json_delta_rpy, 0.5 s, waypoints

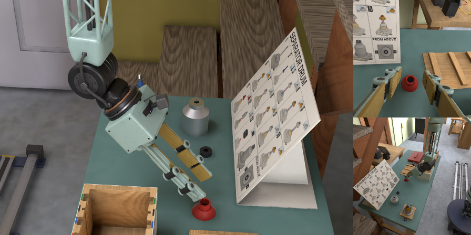R 819 117 94, 68 -14 -72, -21 -98 0, 56. Camera 782 -827 971, -1 80 -60, 100 4 3

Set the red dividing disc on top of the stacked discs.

{"arm": {"position": {"x": 18.3, "y": -2.0, "z": -43.9}, "rotation": {"roll": -0.1, "pitch": -0.1, "yaw": -0.1}}}
